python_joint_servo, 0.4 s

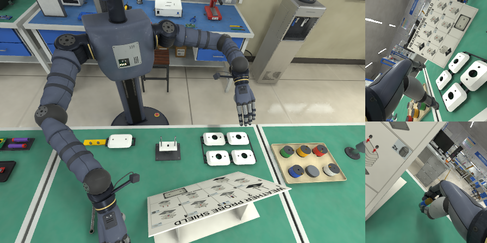R joints 77 26 -75 49 49 -46 35, 808 -245 63, 21 -1 -98, 98 -4 21, 10, tips 15 35 124, 21 61 125, 4 59 125, -12 54 122, -28 56 109. L joints 61 71 -51 104 70 -47 -6, 612 352 178, 42 10 -90, -78 55 -31, 96, tips 15 12 123, 21 -106 124, 4 -106 125, -13 -107 122, -28 -104 102. Torso joints 604. Camera 900 -137 763, -50 32 -80, 45 89 8
right.servo_j([1.348, 0.450, -1.313, 0.855, 0.863, -0.798, 0.614])
right.gripper.move(0.010)
right.move_thumb(0.015, 0.035, 0.124)
right.move_index(0.021, 0.061, 0.125)
right.move_middle(0.004, 0.059, 0.125)
right.move_ring(-0.012, 0.054, 0.122)
right.move_little(-0.028, 0.056, 0.109)
left.servo_j([1.067, 1.245, -0.885, 1.821, 1.230, -0.823, -0.100])
left.gripper.move(0.096)
left.move_thumb(0.015, 0.012, 0.123)
left.move_index(0.021, -0.106, 0.124)
left.move_middle(0.004, -0.106, 0.125)
left.move_ring(-0.013, -0.107, 0.122)
left.move_little(-0.028, -0.104, 0.102)
torso.move(0.604)

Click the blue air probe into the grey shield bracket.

right.servo_j([1.395, 0.532, -1.310, 1.207, 0.780, -1.021, 0.812])
right.gripper.move(0.000)
right.move_thumb(0.016, 0.049, 0.120)
right.move_index(0.021, 0.053, 0.123)
right.move_middle(0.004, 0.054, 0.123)
